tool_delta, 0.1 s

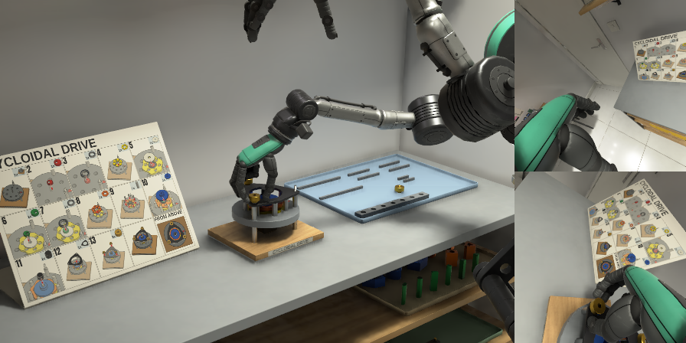R -4 640 1638, 0 100 2, -98 0 -19, 29, tips 14 24 125, 24 69 125, 6 68 125, -10 40 61, -22 40 55. L 52 207 1199, 0 100 0, 100 0 3, 96, tips 15 12 123, 21 -106 124, 4 -106 125, -13 -107 122, -28 -104 102. Base. Camera 1572, 0 34 94, 100 0 0

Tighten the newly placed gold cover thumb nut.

R498502498498501444500t501500500i500500500m500500500r500500502l501498503 L500500500 B500500500
